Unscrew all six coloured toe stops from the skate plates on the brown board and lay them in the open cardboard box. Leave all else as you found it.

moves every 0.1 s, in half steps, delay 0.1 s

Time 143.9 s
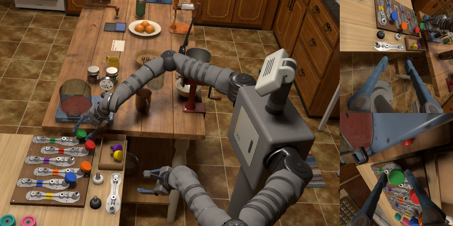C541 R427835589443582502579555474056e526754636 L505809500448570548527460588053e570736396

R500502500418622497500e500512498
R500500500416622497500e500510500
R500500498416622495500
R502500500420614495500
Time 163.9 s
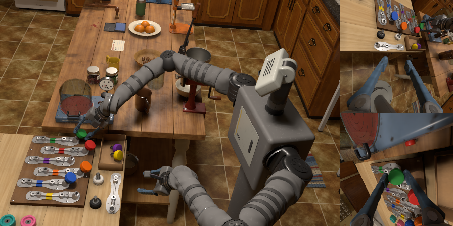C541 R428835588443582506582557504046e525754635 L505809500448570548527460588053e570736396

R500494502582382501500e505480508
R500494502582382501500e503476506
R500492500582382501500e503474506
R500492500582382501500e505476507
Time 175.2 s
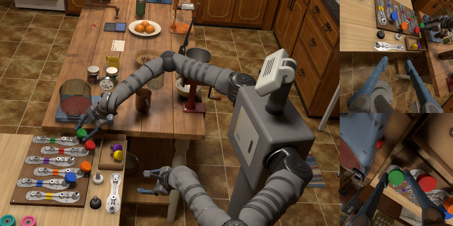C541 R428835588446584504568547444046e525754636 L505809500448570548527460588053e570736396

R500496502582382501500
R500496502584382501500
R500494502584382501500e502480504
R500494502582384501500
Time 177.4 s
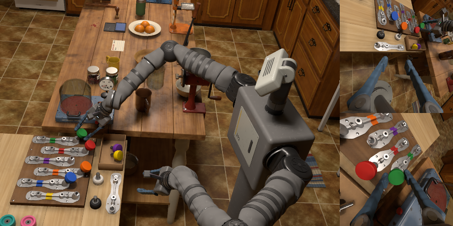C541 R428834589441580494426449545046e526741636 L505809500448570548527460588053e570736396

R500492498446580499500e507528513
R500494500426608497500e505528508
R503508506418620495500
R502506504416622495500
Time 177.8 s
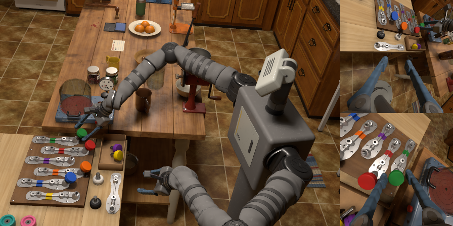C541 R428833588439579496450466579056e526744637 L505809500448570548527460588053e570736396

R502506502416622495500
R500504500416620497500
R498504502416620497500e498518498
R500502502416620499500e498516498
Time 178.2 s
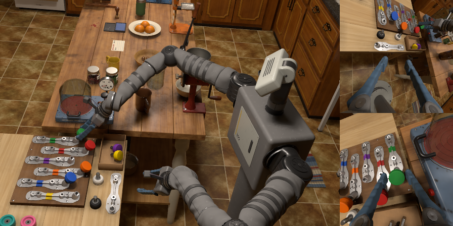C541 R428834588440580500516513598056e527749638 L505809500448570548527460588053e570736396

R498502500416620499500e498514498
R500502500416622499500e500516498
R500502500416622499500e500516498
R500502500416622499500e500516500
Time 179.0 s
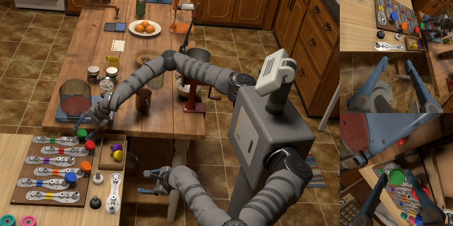C541 R428834589444583502577553464056e526754637 L505809500448570548527460588053e570736396

R502502500418622497500e500512500
R500500498416622497500e502510502
R500500500420614495500
R500500500442582495500
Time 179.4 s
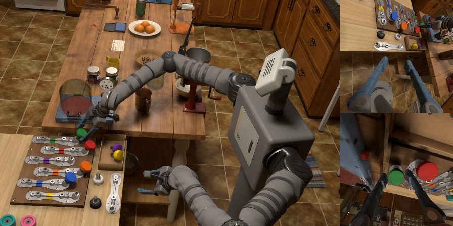C541 R428834588446584501528519406056e527756637 L505809500448570548527460588053e570736396

hold
R502500500490516499500
hold
hold
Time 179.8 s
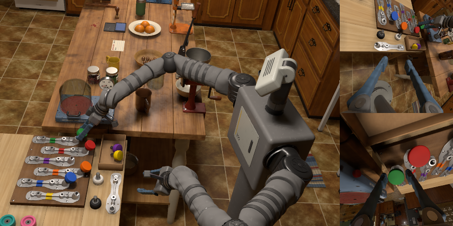C541 R428834588448586499492494400056e527757637 L505809500448570548527460588053e570736396

hold
hold
R500500500502498500481
R500500500504494500500
R500500500510486501500
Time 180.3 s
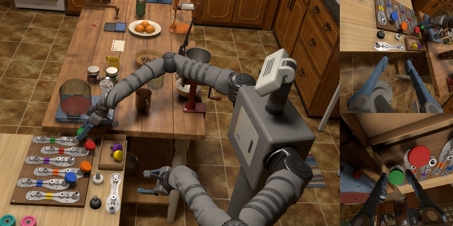C541 R428834589448585499492494400056e527757637 L505809500448570548527460588053e570736396

R500500500518472500500
R500500500540442500500
R500500500560414501500
R500500500574394501500
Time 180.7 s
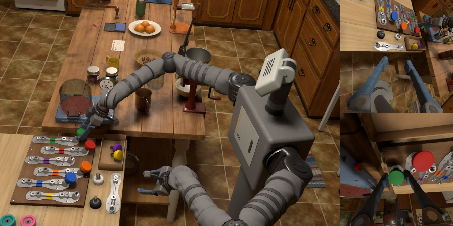C541 R428834588448585501514509401046e527757637 L505809500448570548527460588053e570736396

R498500502580386501500e495486493
R498500502582382501500e494484495
R498498502582382501500e496484498
R498498502582382501500e500486500
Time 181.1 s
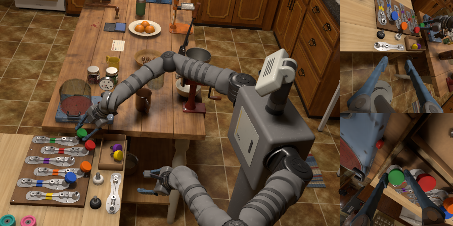C541 R428834588445584505568547444046e526755636 L505809500448570548527460588053e570736396

R498498502582382501500
R498496502582382501500
R498496502584382501500
R498496502584382501500
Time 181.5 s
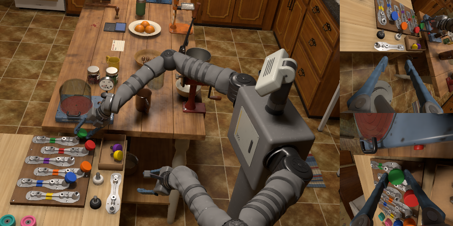C541 R428834588441581505579556525046e526753636 L505809500448570548527460588053e570736396

R498494502582384501500e503478506
R498494500582384501500e503474506
R498494500582384501500e504472504
R498492500584382501500e504474504
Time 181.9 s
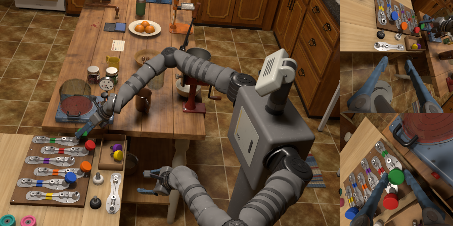C541 R428834588438579502538527589046e527750637 L505809500448570548527460588053e570736396

R500492500584382503500e502472502
R500492498582382503500
R500492498582382503500
R500492498582382503500
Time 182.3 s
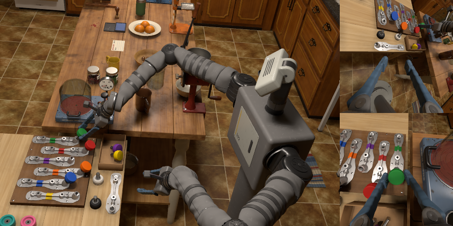C541 R428834589438579497471481594046e527746638 L505809500448570548527460588053e570736396

R500492498578388503500
R500492498556420501500
R500492498530456501500
hold
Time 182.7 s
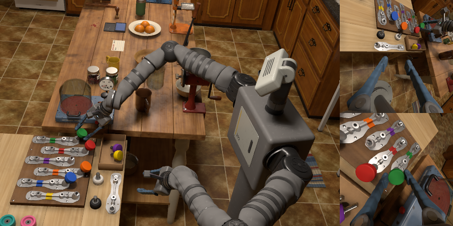C541 R428834589441580494428451549046e526742636 L505809500448570548527460588053e570736396

hold
hold
hold
R500492498498502502510
R500492498492512501500
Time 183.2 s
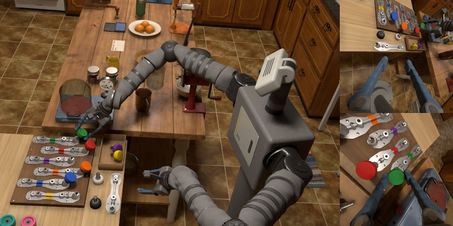C541 R428834589441580494426449544046e526741636 L505809500448570548527460588053e570736396

R500494498470544499500
R502500500444582497500e507534513
R502506502426608495500
R500506504420618495500
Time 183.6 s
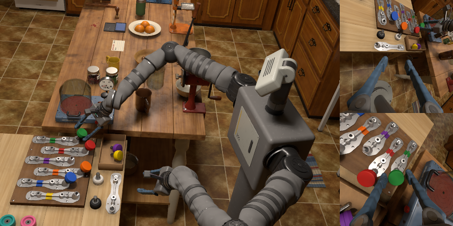C541 R428833588440580495443462573056e526743637 L505809500448570548527460588053e570736396

R500504502418620497500
R500504502416622497500
R500502502416622497500
R500502502414622496500e498516498
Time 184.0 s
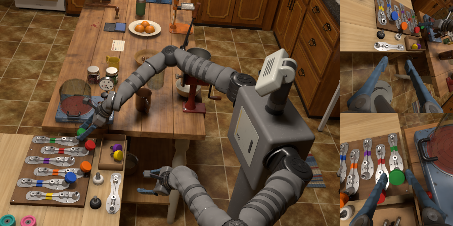C541 R428834588440580499507507600056e527749638 L505809500448570548527460588053e570736396

R498502502416620497500
R498502500416620499500
R500502500416620499500
R500502500416622499500
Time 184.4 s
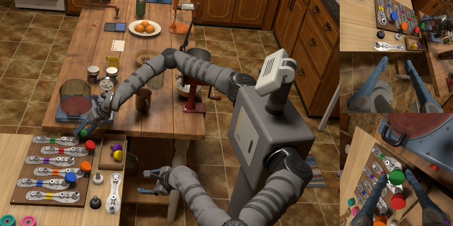C541 R428834588442581501567547557056e527752638 L505809500448570548527460588053e570736396

R500500502416622499500e500514498
R500500500416622499500e498510498
R502500500418622499500
R502502500418622499500
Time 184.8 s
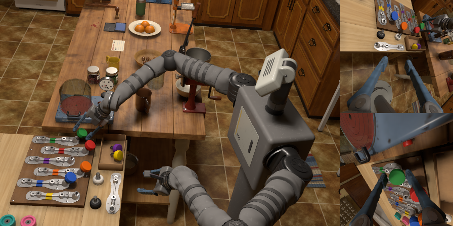C541 R428834589443582502579555475056e527754637 L505809500448570548527460588053e570736396

R502502500418622497500
R500500500418622497500
R500500500416622495500e500508500
R500500498420616495500e502504502
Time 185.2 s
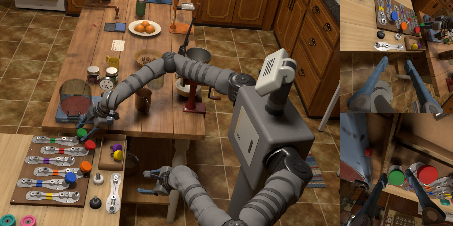C541 R428834589446584501536525410056e527757637 L505809500448570548527460588053e570736396

R500500498442582497500
hold
R500500500490516499500
hold
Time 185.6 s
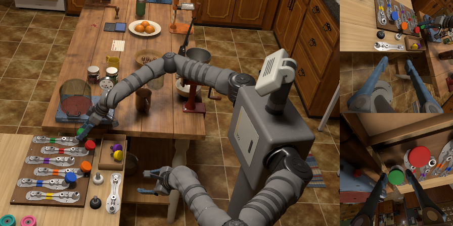C541 R428834588448585499493494400056e527758638 L505809500448570548527460588053e570736396

hold
hold
R500500500500498500481
R500500500504494500500
R500500500510486501500
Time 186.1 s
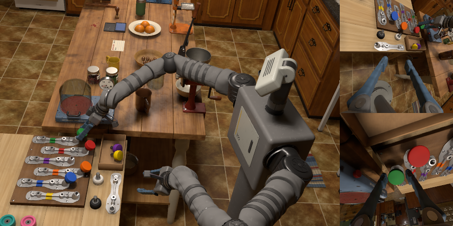C541 R428834588448585499492494400056e527758637 L505809500448570548527460588053e570736396

R500500500520472500500
R500500500540444500500
R500500500558414501500
R500500502572394500500
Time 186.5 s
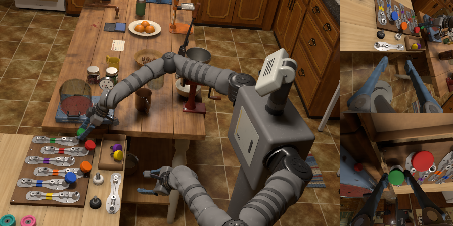C541 R428834588448585501514509401046e527757637 L505809500448570548527460588053e570736396

R500500502578388501500e495486493
R500500502580384501500
R500498502582384501500
R500498502582384501500
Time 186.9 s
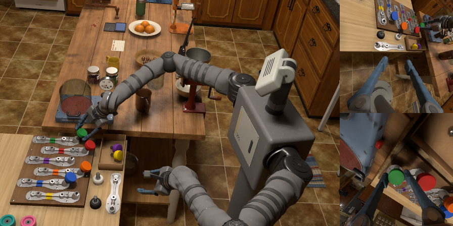C541 R428834588446584505567547443046e526756636 L505809500448570548527460588053e570736396

R498498502582384501500
R498496502582386501500e502484504
R498496502582384501500e501480506
R498494502582384501500e503478506
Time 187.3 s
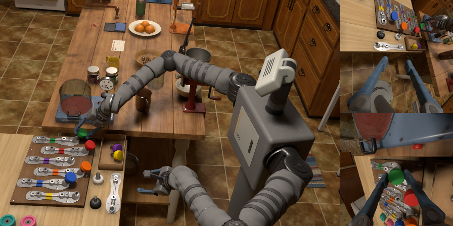C541 R428834588442581505580556522046e526754637 L505809500448570548527460588053e570736396

R498494502582384501500e505480508
R498494502580386501500e505480508
R498492502580386501500e505478508
R500492500580384501500e503476506
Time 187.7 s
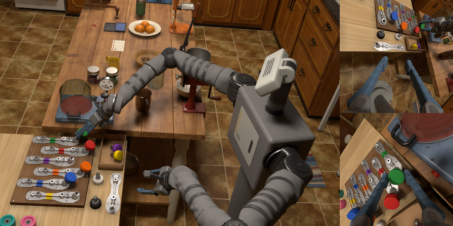C541 R429834588439579502541529587046e527751638 L505809500448570548527460588053e570736396

R500492500582384503500e504474504
R500492500582384503500
R500492498580384503500
R500492498580384503500
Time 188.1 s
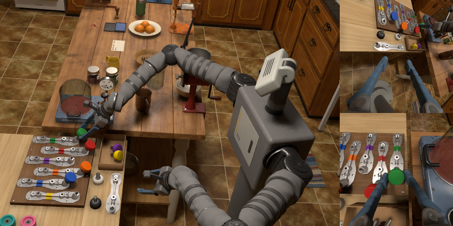C541 R429834589438579497475484595046e527747638 L505809500448570548527460588053e570736396

R500492498576390503500
R500492498554420501500
R500496498530458501500
R502502500
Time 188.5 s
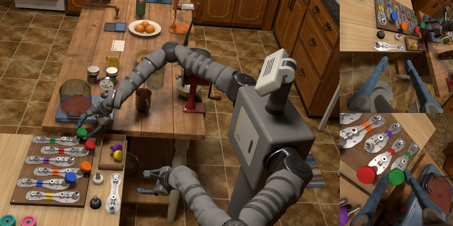C541 R428833588440580494431452554046e527743638 L505809500448570548527460588053e570736396

hold
hold
R518488502494510497500
R538476501486526497500
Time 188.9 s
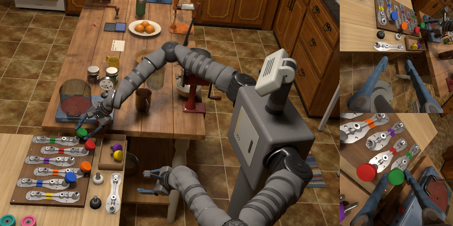C541 R429833588440580494429451551046e527742637 L505809500448570548527460588053e570736396

R556472503468560493500e525500532
R568478506455592488500e520506526
R568486508445616489500e511504515
R566492508443626491500e504498504
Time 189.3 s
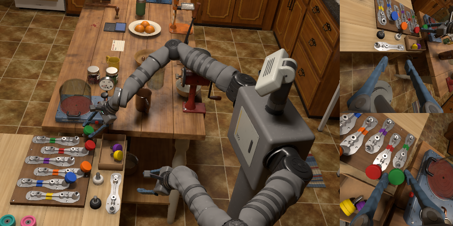C541 R438829589443582500452466581046e530742642 L505809500448570548527460587053e570736396

R564494508444630497500e496494496
R562496507446632501500e493492489
R562496507449634506500
R562498507451634510500
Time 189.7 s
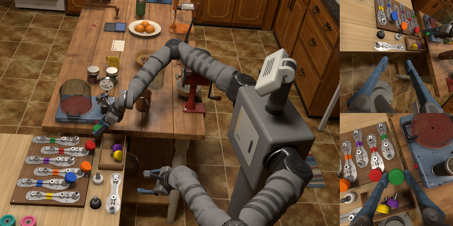C541 R449828590449585513523498597046e531742642 L505809500448570548527460588053e570736396

R564498508454634516500
R566496508458632520500
R564496506466616521500e487482483
R558496505474594518500e491480485
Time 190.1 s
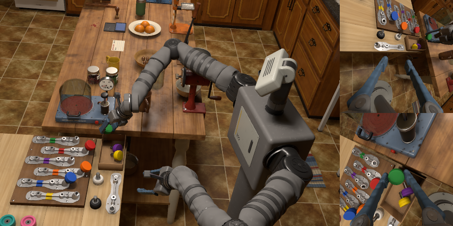C541 R459827592457586526582525551046e529741640 L505809500448570548527460588053e570736396

R540498504483560511500
R522500502492532505500
hold
hold
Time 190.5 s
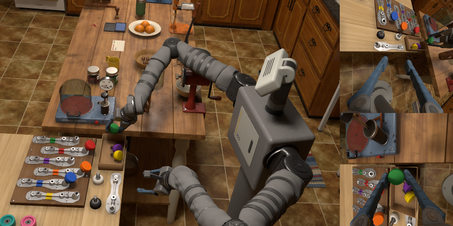C541 R466827592461586532592535518046e528738639 L505809500448570548527460588053e570736396

hold
hold
R500510500
R500520500
R500534500
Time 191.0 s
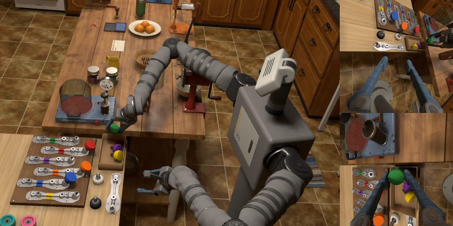C541 R466828592461586533592535518046e528738638 L505809500448570548527460588053e570736396

R500544500
R500550500
R500548500
R500544500
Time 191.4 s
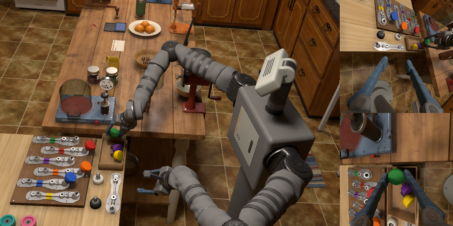C541 R466835592461586533592534518046e527742637 L505809500448570548527460588053e570736396

R502536500
R500528500
R500520500
R500512500
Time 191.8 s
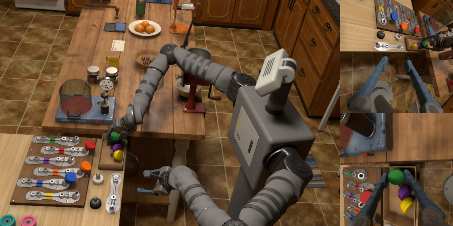C541 R466841592461586533592535518046e526745636 L505809500448570548527460588053e570736396

R500506500
hold
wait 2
R500500500500500500510
R500500500502500500508
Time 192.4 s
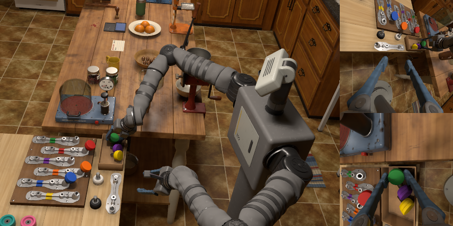C541 R466842592461586533592535518046e525746636 L505809500448570548527460588053e570736396

hold
hold
R504488498
R509468493
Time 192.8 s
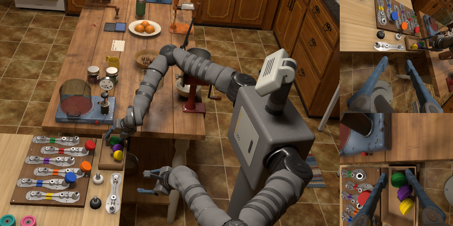C541 R466842592461586533592535518056e525746635 L505809500448570548527460588053e570736396

R504444480494506503500
R493424463487516509500
R474426450471540515500e493462485
R451442439452568526500
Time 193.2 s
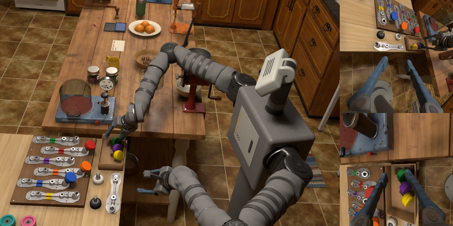C541 R466835589460586532592537514054e526743636 L505809500448570548527460588053e570736396

R433464438435590530500
R427480439429598530500
R431488446435588526500
R442492455448568520500
